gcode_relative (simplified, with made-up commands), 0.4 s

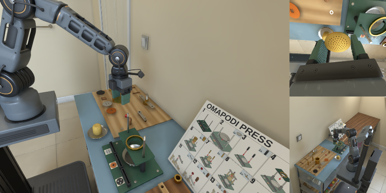R 450 -208 216, 0 1 -100, 25 -97 -1, 59. Base. Camera 251 -761 557, 44 75 -49, 88 -48 5

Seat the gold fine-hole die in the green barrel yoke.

G91 G1 X-3.1 Y-106.7 Z15.5 A0.0 B-0.2 C-10.2 S50.1
